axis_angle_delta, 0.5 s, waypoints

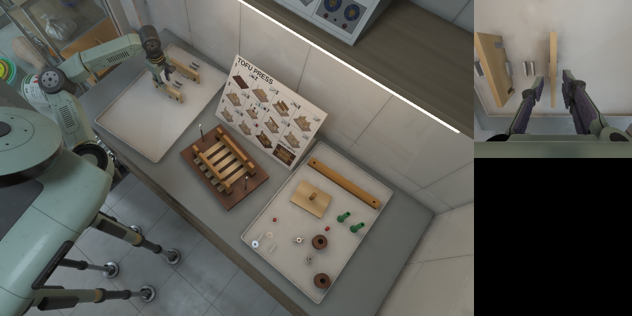R 711 96 107, 0 0 -100, -100 9 0, 34. Base. Camera 138 -581 1212, 34 19 -92, 49 -87 1

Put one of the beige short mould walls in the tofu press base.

position: 0.0 -0.1 -3.8
